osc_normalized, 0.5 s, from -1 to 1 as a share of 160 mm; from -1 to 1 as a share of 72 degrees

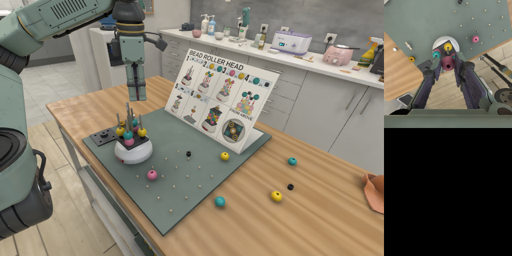R 569 53 240, -1 0 -100, -64 -76 0, 26. Base. Camera 241 -349 470, 69 44 -57, 57 -82 6

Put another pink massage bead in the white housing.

[0.000, 0.002, -0.284, -0.002, -0.004, 0.000, 0.70, 0.000, 0.000, 0.000]
